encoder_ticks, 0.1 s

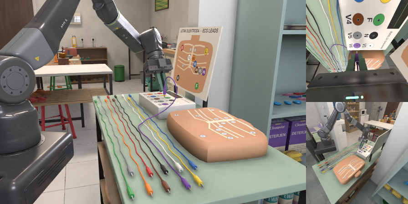R joints 28 52 70 -26 75 131, 473 -391 120, -42 -26 -87, 54 -84 0, 10. Torso joints 445. Camera -551 -450 342, 96 9 -26, 10 -100 0
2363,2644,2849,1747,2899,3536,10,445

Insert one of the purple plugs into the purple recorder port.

2366,2657,2857,1743,2879,3543,0,445
